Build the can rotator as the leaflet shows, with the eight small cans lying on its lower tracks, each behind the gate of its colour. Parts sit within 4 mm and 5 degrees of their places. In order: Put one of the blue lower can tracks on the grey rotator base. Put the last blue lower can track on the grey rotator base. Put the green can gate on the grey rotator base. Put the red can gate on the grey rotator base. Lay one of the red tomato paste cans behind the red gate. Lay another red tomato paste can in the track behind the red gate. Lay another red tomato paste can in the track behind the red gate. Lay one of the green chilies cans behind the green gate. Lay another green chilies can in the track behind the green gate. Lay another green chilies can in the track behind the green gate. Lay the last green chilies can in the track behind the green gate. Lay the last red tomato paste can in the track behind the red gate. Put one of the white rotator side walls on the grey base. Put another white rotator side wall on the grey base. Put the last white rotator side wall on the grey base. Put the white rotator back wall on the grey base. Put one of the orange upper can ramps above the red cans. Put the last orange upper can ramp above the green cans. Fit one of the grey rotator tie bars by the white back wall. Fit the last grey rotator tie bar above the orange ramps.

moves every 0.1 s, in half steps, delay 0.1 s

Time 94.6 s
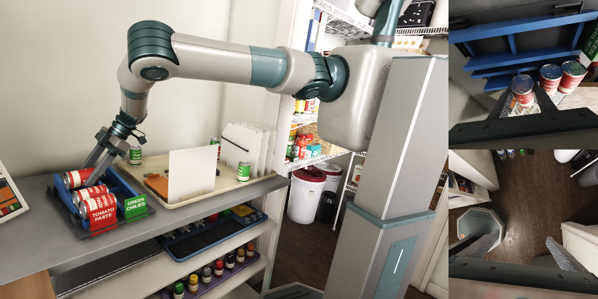C517 R710584555500600500592500538128e768468517 L397593435452581466571513431053e461493392

L500524498
L500522498
L502516500
hold
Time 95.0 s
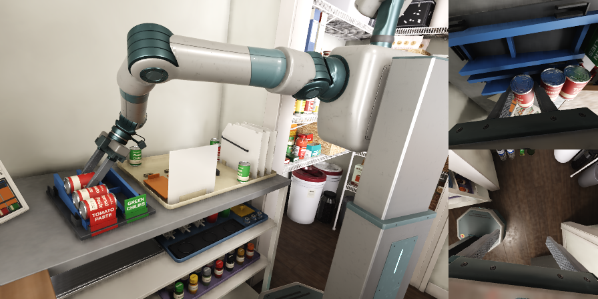C517 R709584555500600500592500538128e768468517 L397598434452581467571514431053e461495394

hold
L502500498
hold
hold
L502500498500500500510
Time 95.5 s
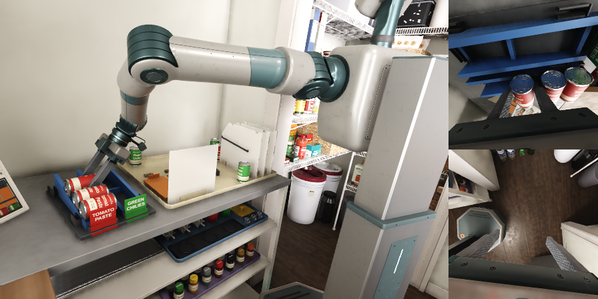C517 R710584555500600500592500538128e768468517 L397599435452581467571514431053e461495395

L502500498500500500508
hold
hold
L500496498
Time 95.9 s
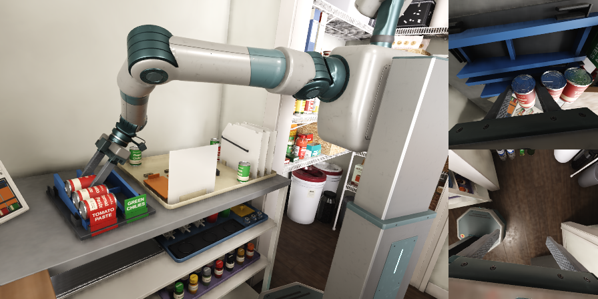C517 R710584555500600500592500538128e768468517 L397599434452581467571514431061e461495395

L500484498
L500468498
L502452500
L502444500
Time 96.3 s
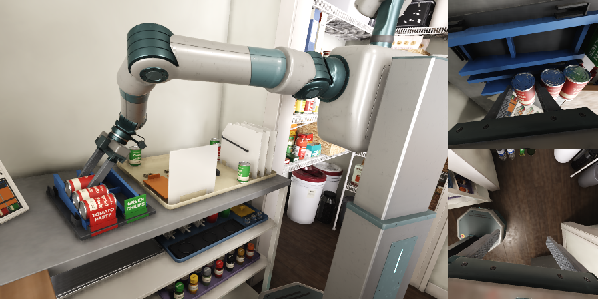C517 R709584555500600500592500538128e768468517 L397596434452581467571514431061e461495394

L505448505
L510460512502500498500
L523470536505502497500
L539472556507500493500
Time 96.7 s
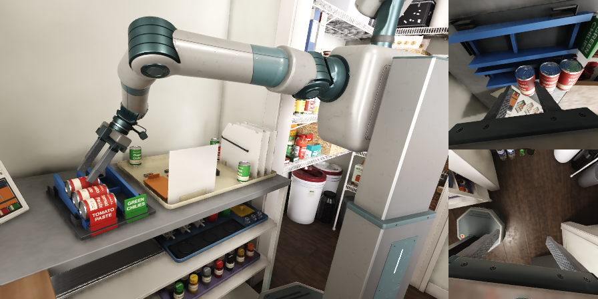C517 R710584555500600500592500538128e768468517 L398588436453582468571514431061e462492391

L557472587510502487500
L570470605513502482505
L578472620517502478500
L582472623519502476500
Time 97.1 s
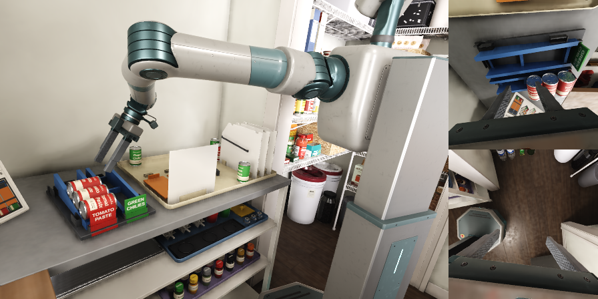C517 R710584555500600500592500538128e768468517 L407584450459587473571513431066e461493393

L581476626522504473500
L581478626522504471500
L581480630525504469500
L581480630525504469500
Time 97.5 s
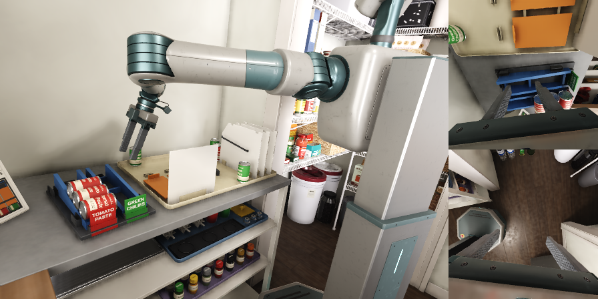C517 R710584555500600500592500538128e768468517 L423580475475596487572509431066e458498402

L578482632527504467500
L578484634529504466500
L576488636531504466500
L574490638531504464500e487524565
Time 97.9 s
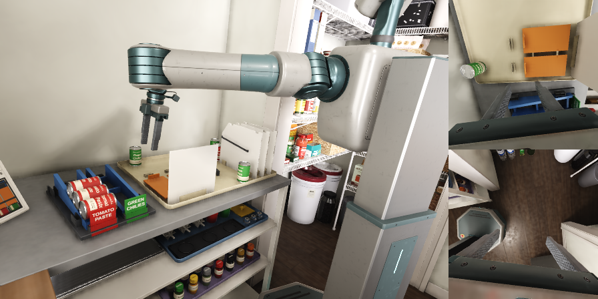C517 R710584555500600500592500538128e768468517 L434577495491600500572507431066e456501410

L571496639531504464500e488526569
L569498639531504464500e490526573
L569502639531504464500
L569504639531506464500
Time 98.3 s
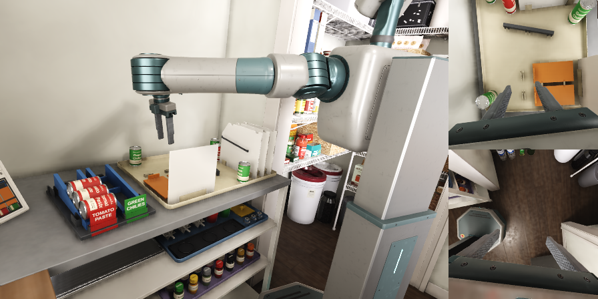C517 R710584555500600500592500538128e768468517 L446577518512598518571504430066e453506421

L570508637531506464500
L570510637533504466500
L572510635533504466500
L572512633531504466500
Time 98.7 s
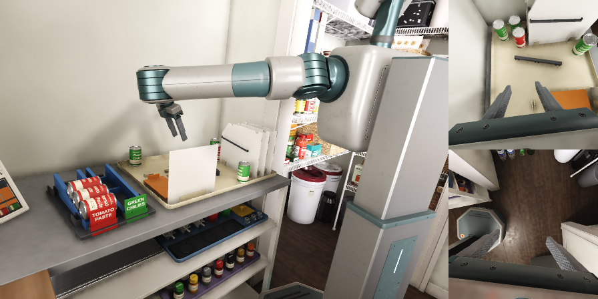C517 R710584555500600500592500538128e768468516 L459579545535587535570501428066e453515438

L574512632531504466500
L577514630529502468500
L579512628528502470500
L579514626526502471500
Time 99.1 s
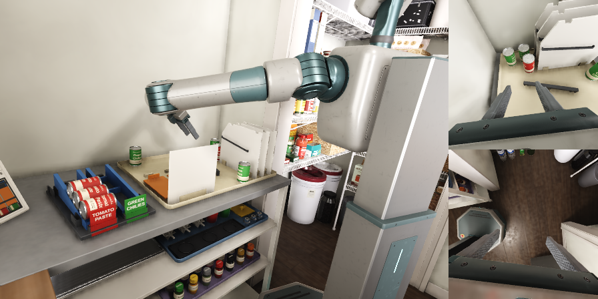C517 R710584555500600500592500538128e768468516 L470581564550573546568500427066e456523449

L580512624526502473500
L580516622524502473500
L580514622524502475500
L578518620521500479500
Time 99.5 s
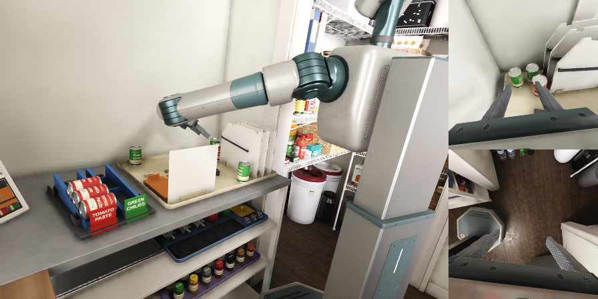C517 R710584555500600500592500538128e768468516 L485584588563555555566499425066e465537469

L575518612519500482500
L567518598514500486500
L550516574510500489500
L535514549
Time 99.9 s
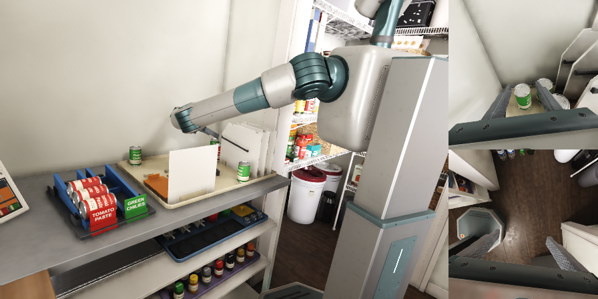C517 R710584555500600500592500538128e768468516 L497587606568543559566499425066e476544486

L519510525
hold
hold
hold
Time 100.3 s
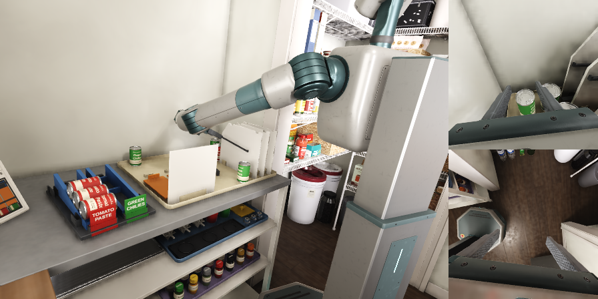C517 R710584555500600500592500538128e768468516 L500589609568542560566499425066e479545489

hold
hold
hold
L497498495502500500500
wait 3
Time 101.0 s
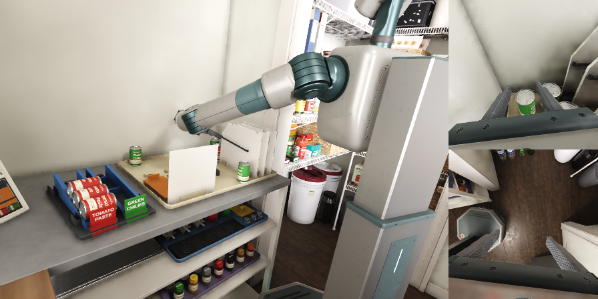C517 R710584555500600500592500538128e768468516 L499589609568542560566500425066e479545489

L500498498
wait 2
L503508496
L505522497
L505538497
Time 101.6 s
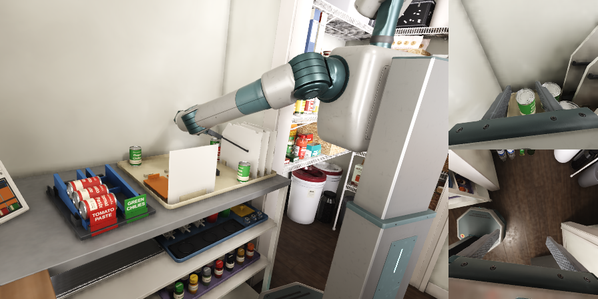C517 R710584555500600500592500538128e768468516 L499590609568542560566500425066e479546489

L502546498
L500550498
L500550498
L500542498
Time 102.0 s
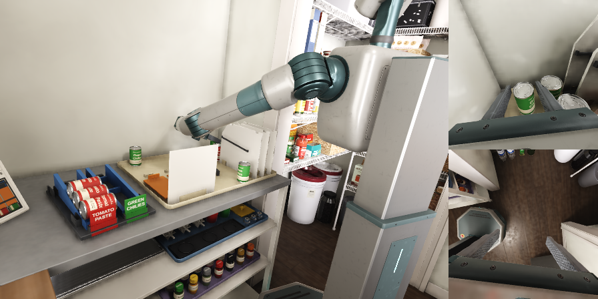C517 R710584555500600500592500538128e768468516 L500599609568542560566500425066e483549492

L500532498
L501518496
hold
hold
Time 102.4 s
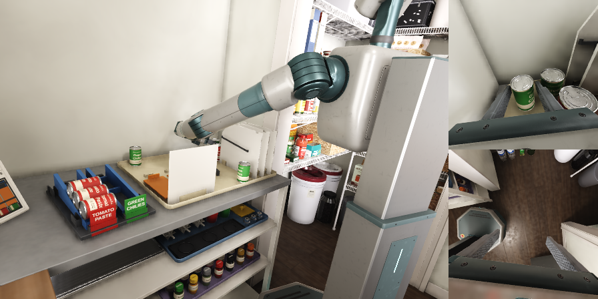C517 R710584555500600500592500538128e768468516 L500603609568542560566500425066e485550493

L500498498500500500460
L500498498500500500460
L500498498500500500460
L500498498500500500490
L500498498500500500490
L500498498500500500490
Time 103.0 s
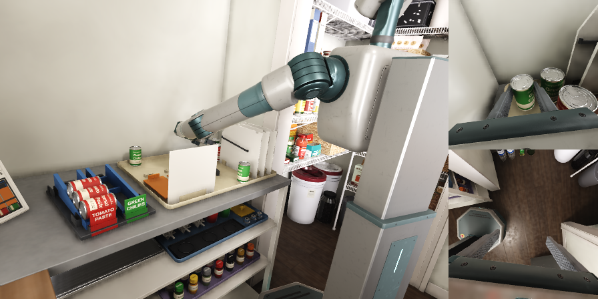C517 R710584555500600500592500538128e768468516 L500603609568542560566500425053e485550493

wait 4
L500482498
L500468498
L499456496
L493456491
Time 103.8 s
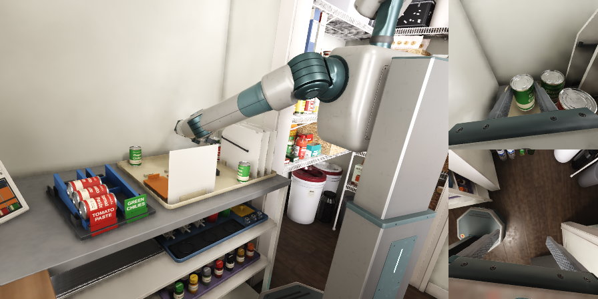C517 R710584555500600499592500538128e768468516 L500600609568542560566500425053e483549492

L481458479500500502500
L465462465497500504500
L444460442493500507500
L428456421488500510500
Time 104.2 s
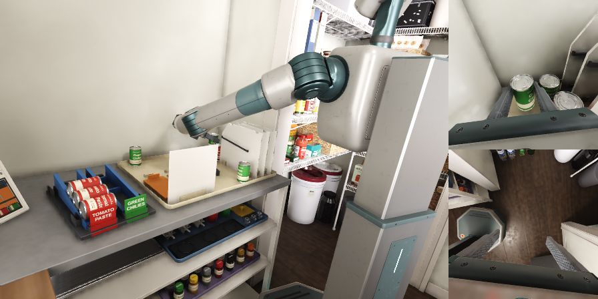C517 R710584555500600500592500538128e768468516 L496594606567544559566500425053e479547488

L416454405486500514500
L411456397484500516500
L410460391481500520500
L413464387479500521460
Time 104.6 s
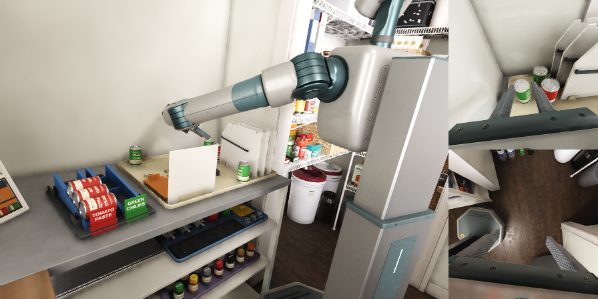C517 R710584555500600500592500538128e768468516 L480586589562556555567500426043e466536471

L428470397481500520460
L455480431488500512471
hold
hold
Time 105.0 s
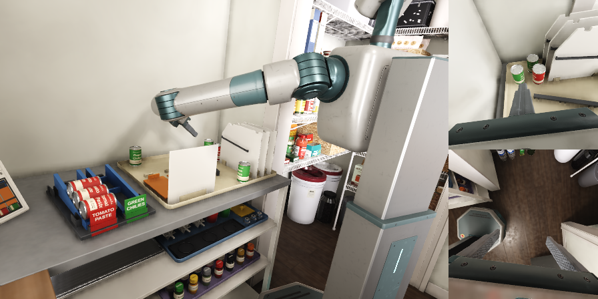C517 R710584555500600500592500538128e768468516 L471583575556566550567499426000e460529461

hold
L507494507502500498540
L516488516505500497540
L531488539509500491540
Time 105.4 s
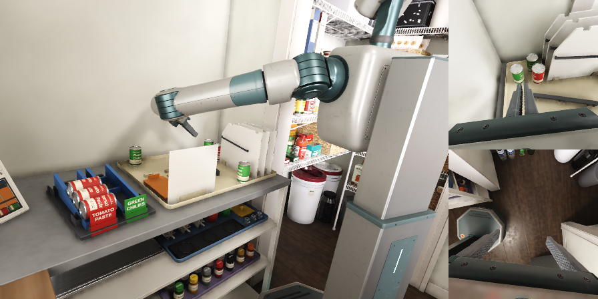C517 R710584555500600500592500538128e768468516 L472582577557565551567499426037e460529462

L548494561514500486529
L565504584519502478500
L577510596524502473500
L578522594526502473500
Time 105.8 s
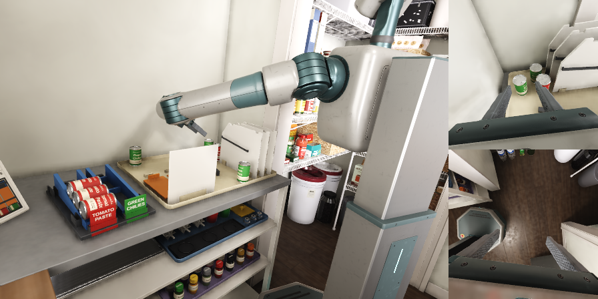C517 R710584555500600500592500538128e768468516 L479582587562556555566499425066e463533468

L569530582524500475500
L550534562519498482500
L533530539512498490500
L516518518
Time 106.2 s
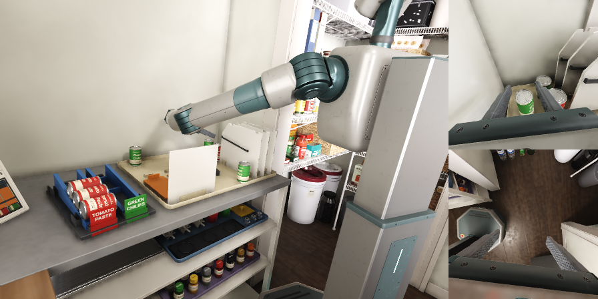C517 R710584555500600500592500538128e768468516 L490587601569539561566500425066e473544480

L507508505502500498500
hold
hold
hold
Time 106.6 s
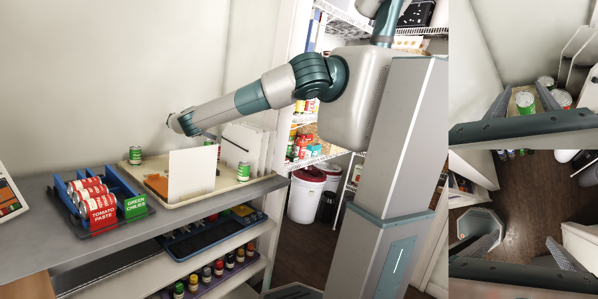C517 R710584555500600500592500538128e768468516 L492589602570537561566500425066e476546483

L498514498
L496532497
L497554495
L499566496
L501562496
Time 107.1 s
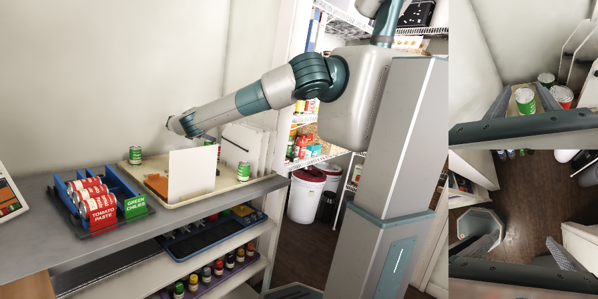C517 R710584555500600500592500538128e768468516 L491593602570537561566500425066e478547485

L502548498
L500526498
L500512498
hold
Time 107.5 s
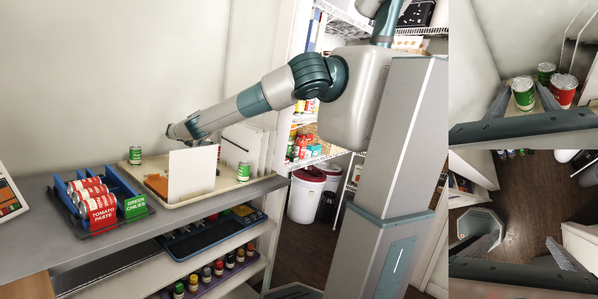C517 R710584555500600500592500538128e768468516 L492603602570537561566500425066e483550490

L501498496500500500460
L501498496500500500460
L501498496500500500460
L501498496500500500490
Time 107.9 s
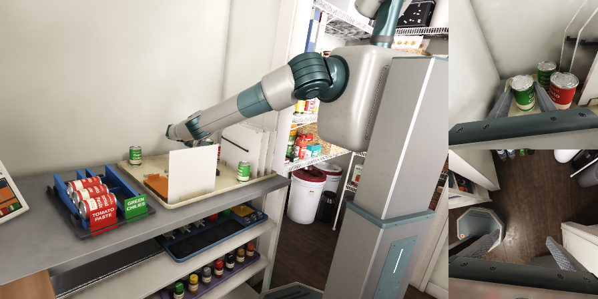C517 R710584555500600500592500538128e768468516 L492603602570537561566500425053e483550490

L501498496500500500490
L500498498500500500490
hold
hold
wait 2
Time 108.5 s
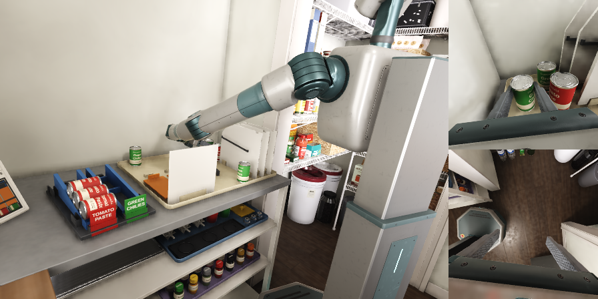C517 R710584555500600500592500538128e768468516 L492603602570537561566500425053e483550490

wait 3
L500484498
L500468498
L498446498
L497432494498500502500
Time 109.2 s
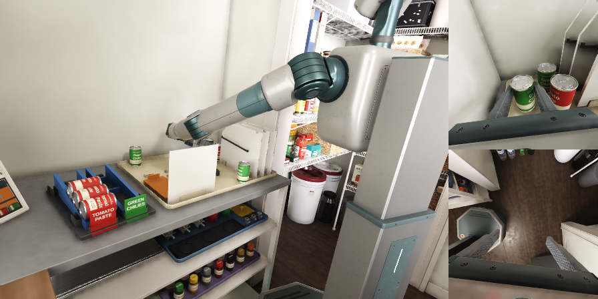C517 R710584555500600499592500538128e768468516 L491599602570538561566500425053e480549487

L493414479495500505500
L485402462490498511500
L473402434488500514500
L464414408486500516500
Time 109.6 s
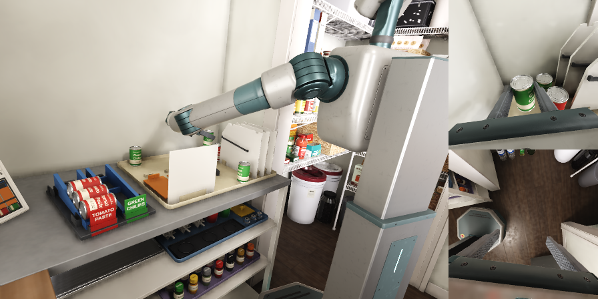C517 R710584555500600499592500538128e768468516 L490587599567543560567500425053e474544481

L457436387483500518500
L453452376481500520500
L450470370479500521500
L448482366477500521500
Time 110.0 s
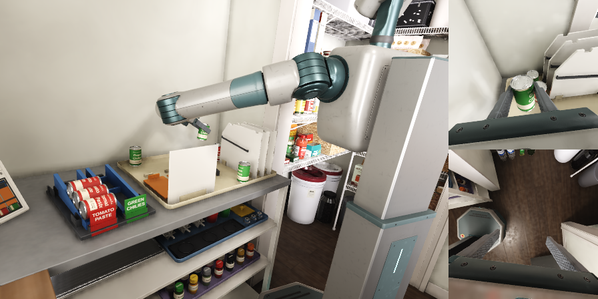C517 R710584555500600500592500538128e768468516 L483576581561556556567500426053e461533463

L446490363477500523500
L447496361474500525500
L447500359474500527500
L449502360474498529500
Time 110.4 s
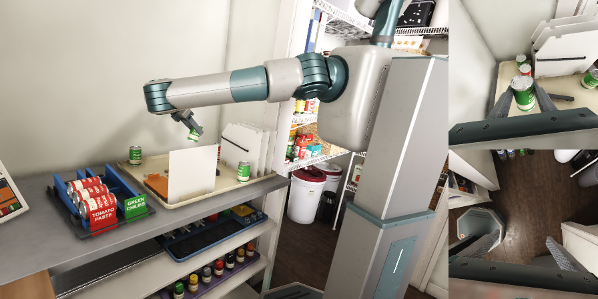C517 R710584555500600500592500538128e768468516 L474575558552571547568499426053e455522445

L451502358472498528500
L453502358472498530500
L453502356472498530500
L455502356472498530500
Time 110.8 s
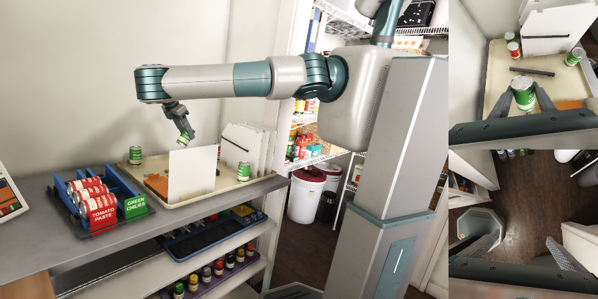C517 R710584555500600500592500538128e768468516 L465576532536587534569500428053e453510425

L455500356472498530500
L458500355472498530500
L458498355472498530500
L458496355472498530500
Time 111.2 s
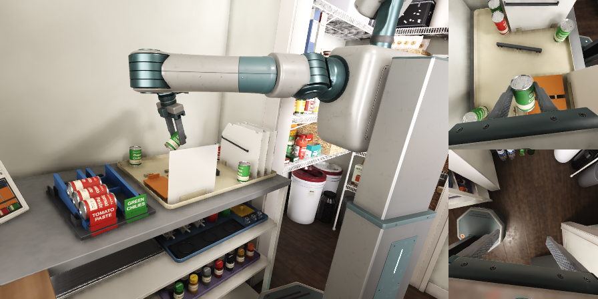C517 R710584555500600500592500538128e768468516 L458576511521595522570501429053e455504414

L457494357472498528500
L457494357472498528500
L458494355474498529500
L457494357474498529500
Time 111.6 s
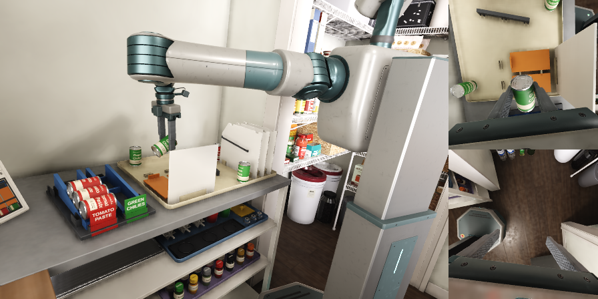C517 R710584555500600500592500538128e768468517 L450576487504600506571502429053e458497401

L457496357476498527500
L457502359476498525500
L457510359479498523500e537460439
L459520363479498523500e536460442
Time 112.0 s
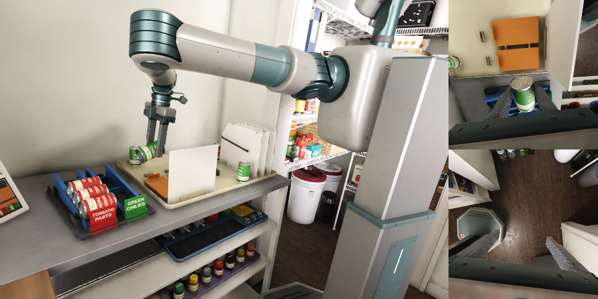C517 R710584555500600500592500538128e768468517 L442577460486599491571503430053e465486386

L461538371481498522500
L466556384483498520500
L474574410486498516500
L481582435488498514500
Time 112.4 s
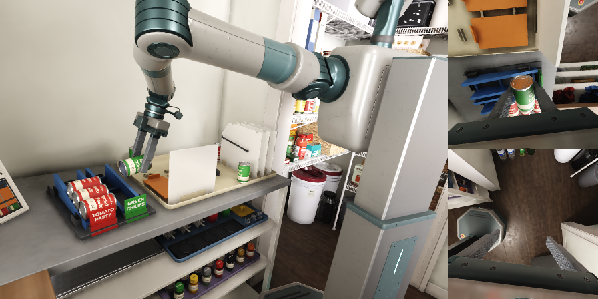C517 R710584555500600500592500538128e768468517 L436584442476595482572505430053e469482380

L489576462490500511500
L495558481
L499534494497500504500
hold
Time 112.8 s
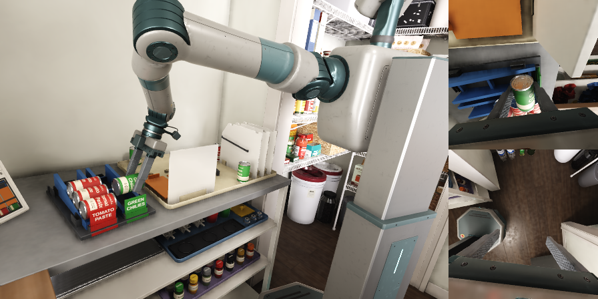C517 R709584555500600500592500538128e768468517 L434596435471593477571505430053e467484383

hold
hold
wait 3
L500506498
L501514496498500500500
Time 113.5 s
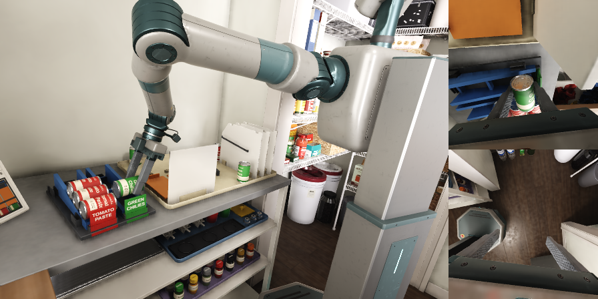C517 R710584555500600500592500538128e768468517 L434597435471593477572505430053e467485384

L501524496
L500524498
L502522498
L502516498
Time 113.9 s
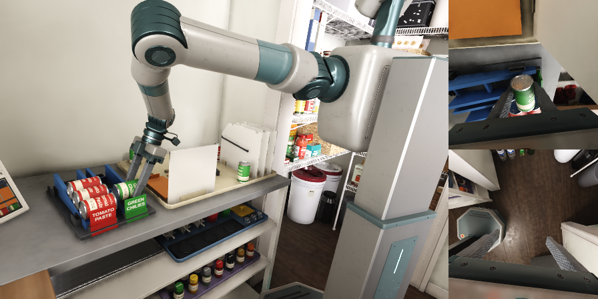C517 R710584555500600500592500538128e768468517 L434601435471593476572505430053e466486385

L502510498
hold
hold
hold
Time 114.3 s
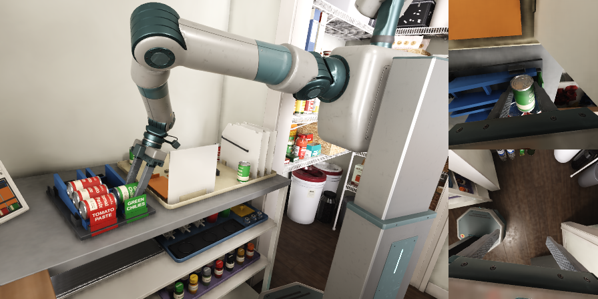C517 R710584555500600500592500538128e768468517 L434603435471593476572505430053e465487386

L502502498500500500510
L502502498500500500508
hold
L500500498
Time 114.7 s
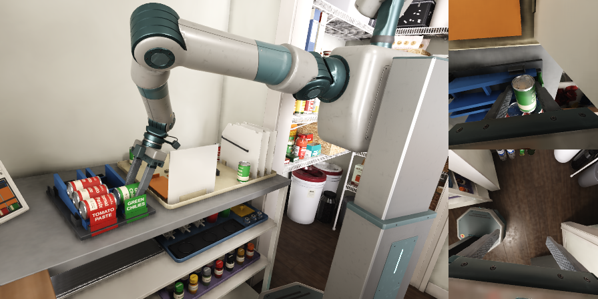C517 R710584555500600500592500538128e768468517 L434603435471593476572505430061e465487386

L500496498
L500484498
L500470498
L500450498
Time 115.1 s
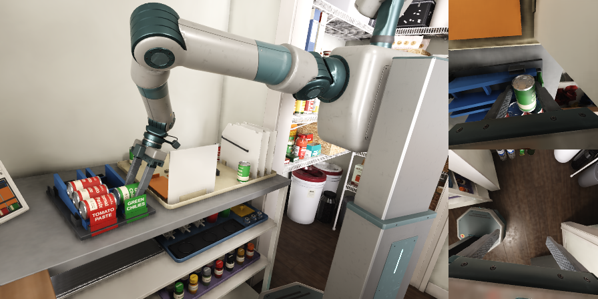C517 R710584555500600500592500538128e768468517 L434602435471593476572505430061e465486386

L504434501
L507420511501502496500
L513414526501504490500e515486478
L523420554502506482500
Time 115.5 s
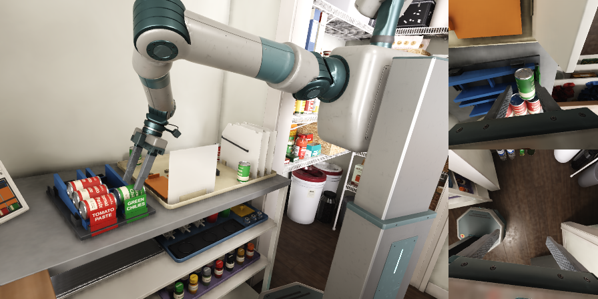C517 R710584555500600500592500538128e768468517 L434591436472593477571504430061e468483383

L535430580505508477505
L546448603506510469500
L556464617507512465500
L565478624510516461500
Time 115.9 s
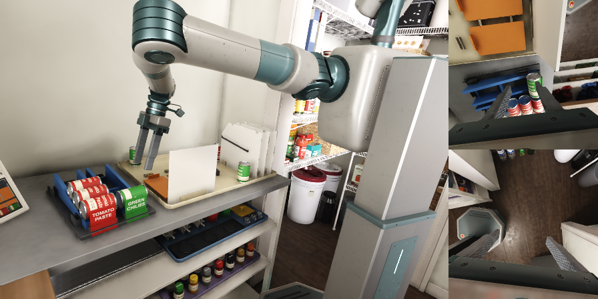C517 R710584555500600500592500538128e768468517 L440580450484597480568496427066e467485384

L571488625510516457500
L580496622514518456500
L589502617517518454500
L600508609519518454500
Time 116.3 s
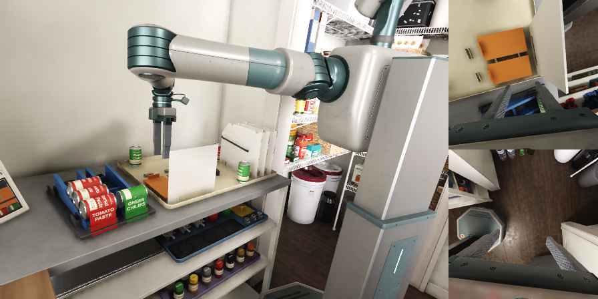C517 R710584555500600500592500538128e768468517 L452579471507599487558485420066e460494396

L607512602521518452500
L617516591521518452500
L622518584523518453500
L627520574525516453500
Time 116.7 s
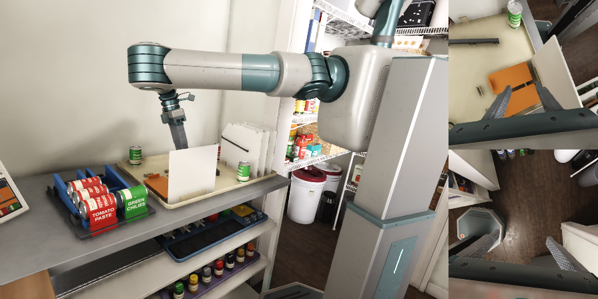C517 R710584555500600500592500538128e768468517 L470581488533594495544480412066e456501407

L630518567526516455500
L633518561528514457500
L635514557528512459500e496530530
L636512553528510459500
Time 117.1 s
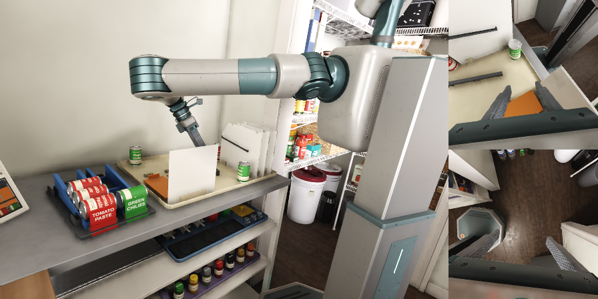C517 R710584555500600500592500538128e768468517 L492584500556583504530484406066e455508414

L636510551527510463500
L636510549527508465500
L635510547525506469500
L624510540520506474500
